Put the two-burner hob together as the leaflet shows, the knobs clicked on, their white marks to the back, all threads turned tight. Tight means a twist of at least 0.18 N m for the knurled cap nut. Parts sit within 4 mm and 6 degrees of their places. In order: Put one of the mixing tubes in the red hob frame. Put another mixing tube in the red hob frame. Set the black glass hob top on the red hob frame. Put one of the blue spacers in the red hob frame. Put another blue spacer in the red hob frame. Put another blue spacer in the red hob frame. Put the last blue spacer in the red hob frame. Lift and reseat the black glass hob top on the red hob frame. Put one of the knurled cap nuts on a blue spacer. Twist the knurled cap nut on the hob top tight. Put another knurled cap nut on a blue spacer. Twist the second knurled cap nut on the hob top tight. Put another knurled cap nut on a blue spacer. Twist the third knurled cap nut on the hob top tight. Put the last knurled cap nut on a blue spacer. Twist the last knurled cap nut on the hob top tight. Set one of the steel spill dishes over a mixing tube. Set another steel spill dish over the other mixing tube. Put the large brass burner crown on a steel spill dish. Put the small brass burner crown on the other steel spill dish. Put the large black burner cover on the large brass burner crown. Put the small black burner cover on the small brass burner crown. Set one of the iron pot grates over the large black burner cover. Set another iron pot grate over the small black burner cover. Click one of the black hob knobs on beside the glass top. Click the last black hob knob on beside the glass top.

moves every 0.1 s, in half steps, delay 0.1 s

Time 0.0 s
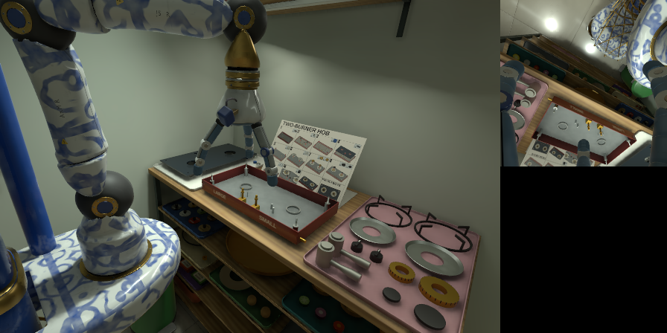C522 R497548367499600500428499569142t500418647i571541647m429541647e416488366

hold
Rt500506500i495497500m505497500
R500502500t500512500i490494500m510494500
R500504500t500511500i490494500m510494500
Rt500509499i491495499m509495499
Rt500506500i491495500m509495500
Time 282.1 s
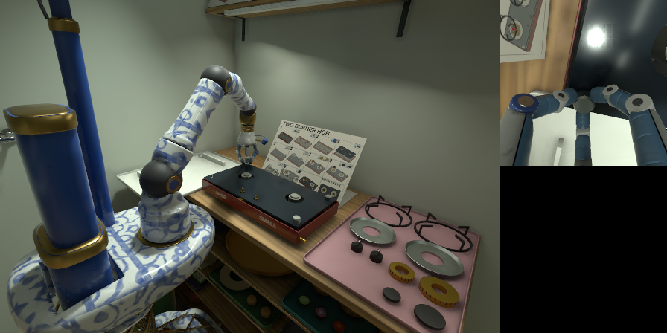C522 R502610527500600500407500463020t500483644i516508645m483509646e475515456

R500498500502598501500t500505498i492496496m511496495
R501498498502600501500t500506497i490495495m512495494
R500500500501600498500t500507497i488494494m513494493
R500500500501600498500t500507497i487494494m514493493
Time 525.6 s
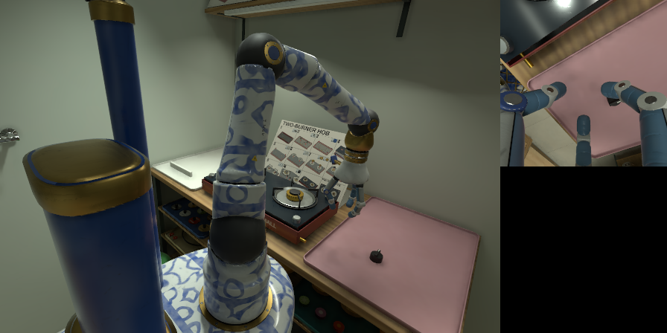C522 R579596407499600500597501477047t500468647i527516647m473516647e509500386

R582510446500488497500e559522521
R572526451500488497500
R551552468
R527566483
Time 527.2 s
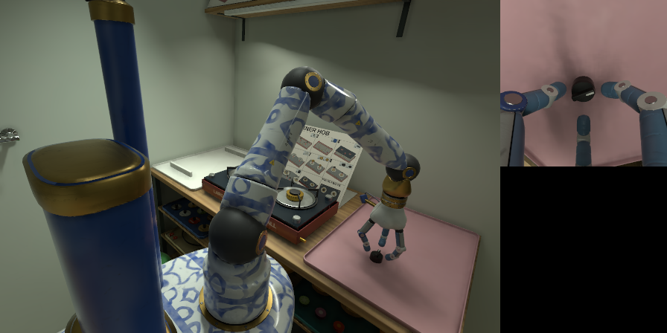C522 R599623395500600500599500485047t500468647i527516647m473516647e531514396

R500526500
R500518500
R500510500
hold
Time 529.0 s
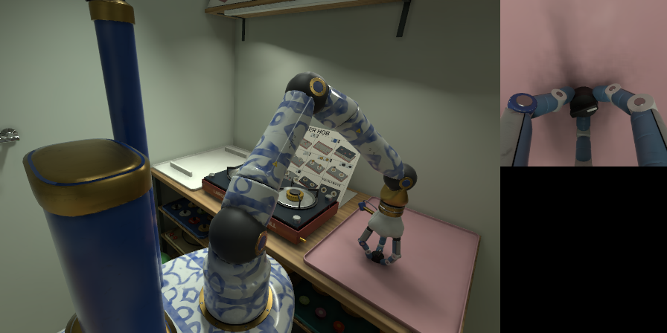C522 R599627395500600500599500486026t500480646i518510646m481511646e533515397

R500474500
R497448500e476482492
R493426503
R487412508
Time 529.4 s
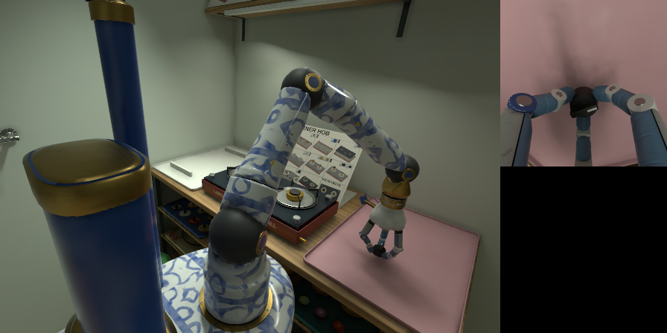C522 R598617396500600500599500486026t500480646i518510646m481511646e528511395

R463418520
R439436537
R422458547
R415474549500500503500
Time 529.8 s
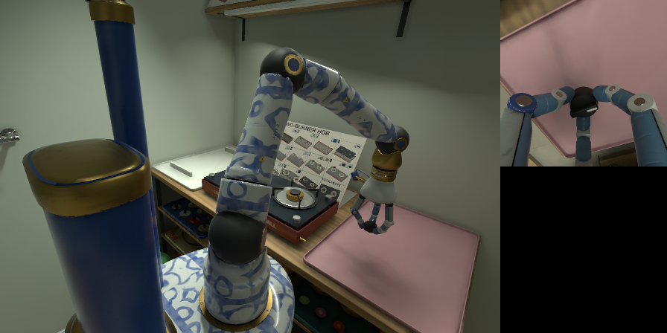C522 R584602404501600500599499486026t500480646i518510646m481511646e514503388

R410482553e441476472
R410484553e444480472
R411484554
R412482553
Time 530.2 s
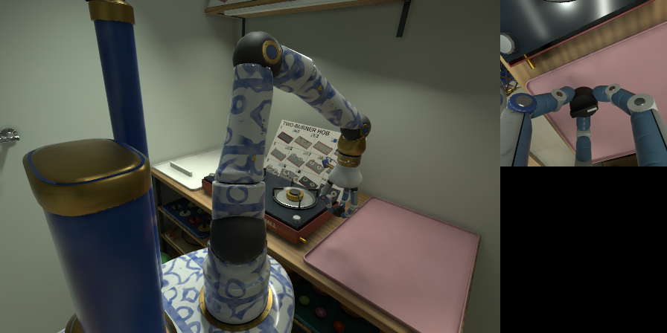C522 R566598415501600500599499486026t500480646i518510646m481511646e502498381

R411482551
R411482551
R411482554
R411482554
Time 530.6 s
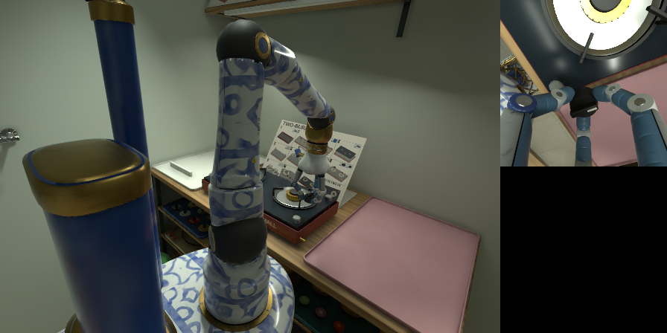C522 R546594426501600500599499486026t500480646i518510646m481511646e496495372

R412482553
R412482553e478500499
R412484553e474504506
R414488551e472506512
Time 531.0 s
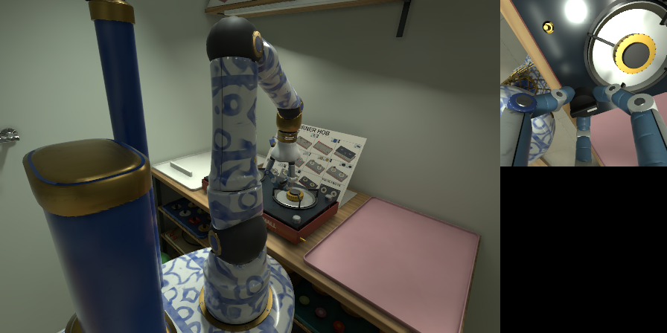C522 R526590438501600500599499486026t500480646i518510646m481511646e492495371

R423508545e468510524
R439532537e466512533
R466542520i481491489m519489489e474512528
R491540506
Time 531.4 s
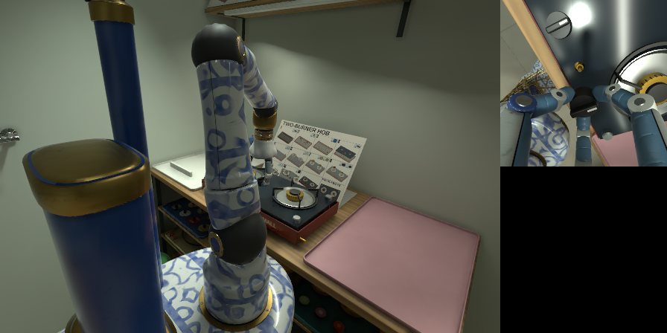C522 R513596446500600499599499486026t500480646i518510646m481511646e485498378

R503522500
R503506500502502501500
hold
hold
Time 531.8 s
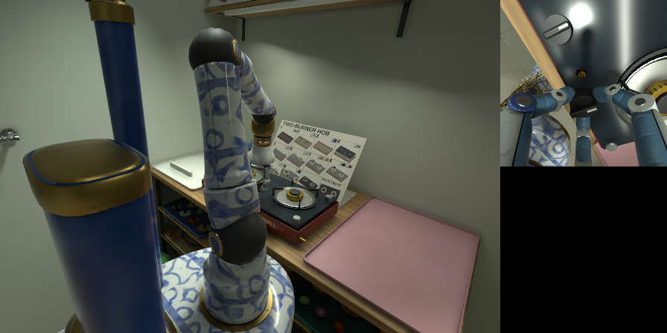C522 R513599446500600500599500485026t500480646i518510646m481511646e484498379

R494514508500498500500t500520490i474486483m527485482
R488526516t500522488i472485481m529483480
R491528516500498500500m530483480
R495524511i472485481
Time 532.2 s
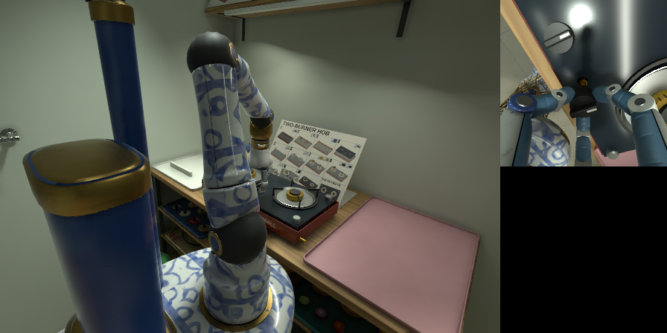C522 R511604449500600499599500486025t500480645i518510645m481510646e482500384

R496518505
R497512500
R501510498
R502508501
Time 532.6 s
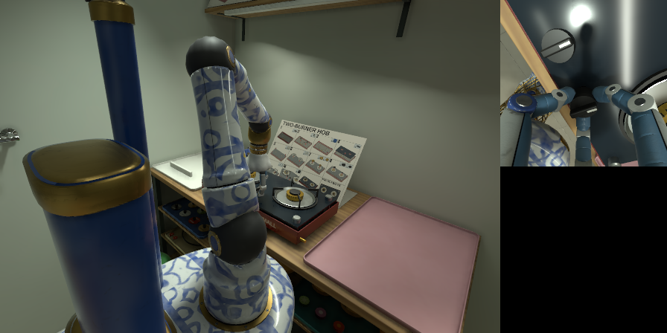C522 R511607449500600500599500486025t500480645i518510645m481511646e481501386

R500506500
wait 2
R500498500
hold
R500502500
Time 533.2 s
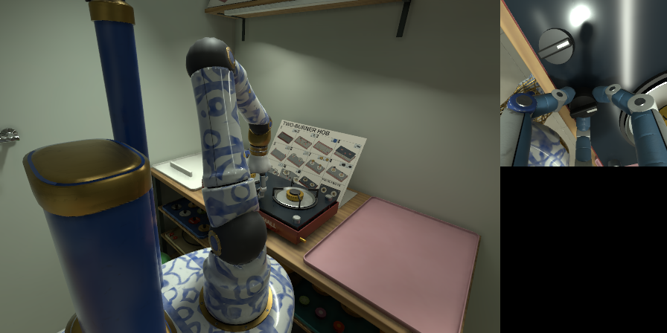C522 R511608449500600500599500486025t500480645i518510645m481511646e481502386

R500508500
R500510500
R500508500
R500508500
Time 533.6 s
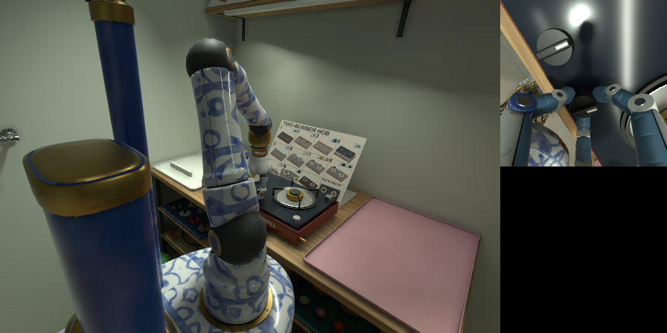C522 R511609449500600500599500486025t500480645i518510645m481511646e481502387

R500508500
R500512500
R500514500
hold
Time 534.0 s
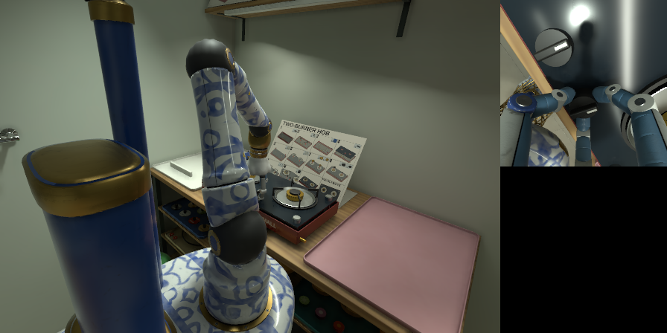C522 R511610449500600500599500486025t500480645i517510645m481511646e481502388

hold
R500502500
R500494500
R500494500t500522488i472484481
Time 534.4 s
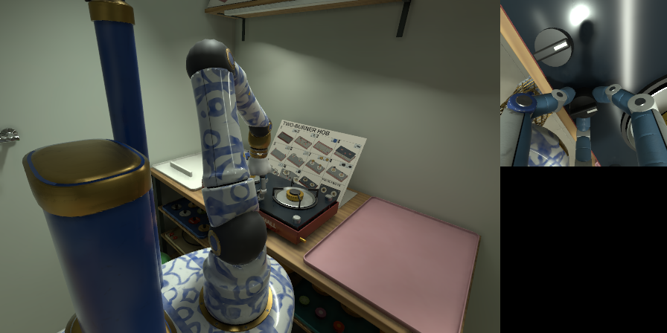C522 R511610449500600500599500486025t500480645i517510645m481511646e481502387

hold
hold
R500500500
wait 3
Rt500514494i482490490m519489490
Rt500502499i497498499m504498499
Rt500499500i501500500m499500500
Rt500499500i501500500m499501500
Rt500499500i501501500m499501500
Rt500498500i501501500m499501500
Rt500494500i505503500m496502500
Rt500494500i505503500m496503500
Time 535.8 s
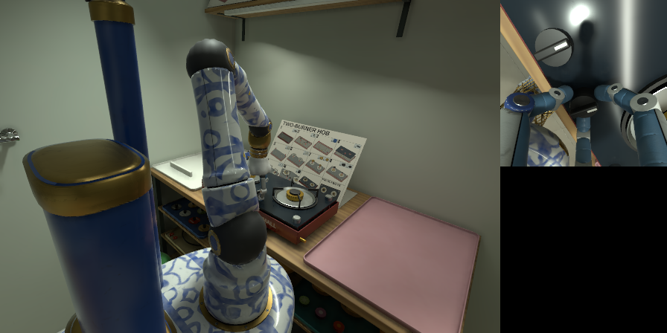C522 R511610449500600500599500486036t500474646i522513646m477513646e481502387

Rm497502500
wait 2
Rt500499500
hold
Rt500499500
Rt500500501
R500490500
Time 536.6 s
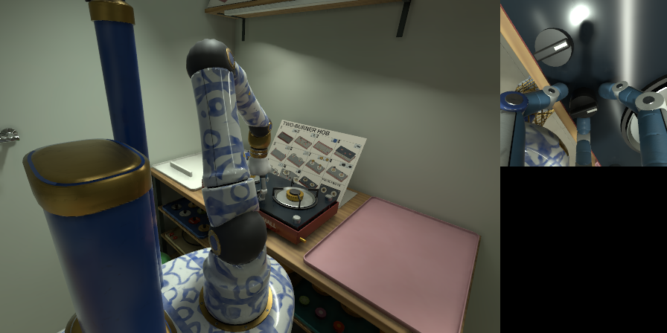C522 R511610449500600500599500486042t500470646i525514646m475515646e481502387

R500472500
R498452499
R500432497
R493422493t500495500i504502500m496502500
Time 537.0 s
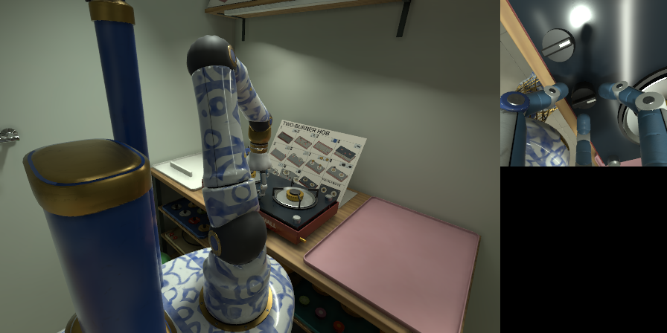C522 R511602449500600500599500486042t500471647i525514646m475515646e483499381

R481424479t500490500i509505500m491505500
R467428466t500485499i513508500m487508500
R459434458t500489500i511506500
R456442455
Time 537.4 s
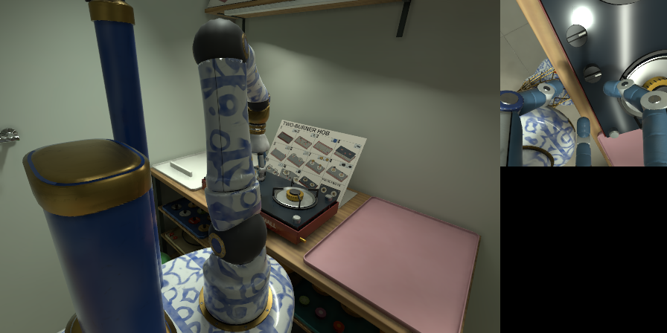C522 R505585444500600501599500486065t500459646i534520646m465520647e493494365

R457448457t500498500
R463454463
R471466472
R481480481
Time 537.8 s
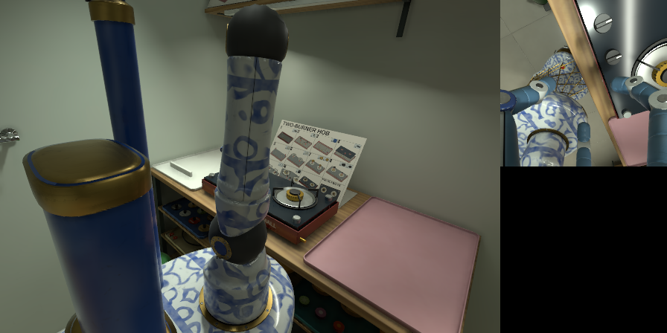C522 R497573435500600501599500486074t500455646i539522646m461523646e505493354

R491490491
hold
hold
hold
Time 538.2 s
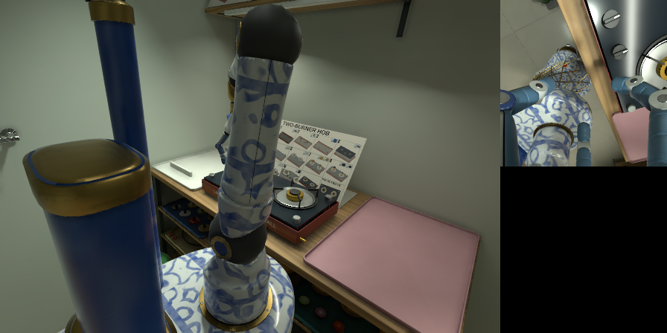C522 R495571433500600500599500486074t500455646i539522646m461523646e506493354

hold
hold
hold
hold
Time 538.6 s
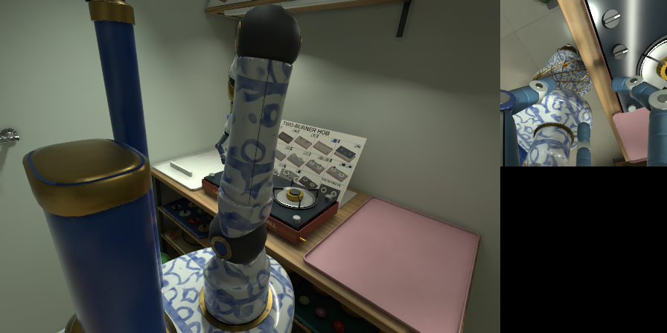C522 R495572433500600500599500486074t500455646i539522646m461523646e506493354

hold
hold
hold
hold
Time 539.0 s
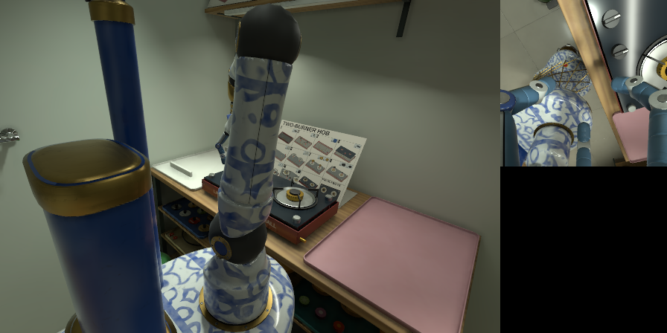C522 R495572433500600500599500486074t500455646i539522646m461523646e506493354

done
